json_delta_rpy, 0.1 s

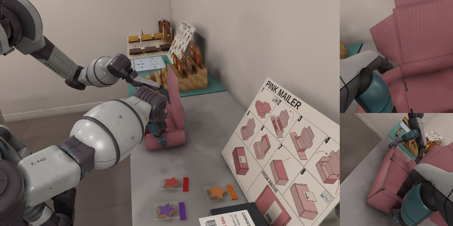R 574 -152 41, 21 8 -97, 9 99 10, 5, tips 21 41 153, 24 78 154, 9 55 81. L 575 102 43, 7 -34 -94, -98 -19 -1, 119, tips 20 25 145, 29 -135 150, 6 -134 152. Base. Camera 518 -1003 571, 10 89 -45, 99 -15 -9

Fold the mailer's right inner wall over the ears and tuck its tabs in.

{"right": {"position": {"x": 0.8, "y": -1.7, "z": -1.0}, "rotation": {"roll": 0.5, "pitch": 0.0, "yaw": 0.0}, "grip": 0.00, "thumb": {"thumb_x": 0.8, "thumb_y": 9.4, "thumb_z": -3.7}, "index": {"index_x": 0.8, "index_y": -9.8, "index_z": -3.5}}}
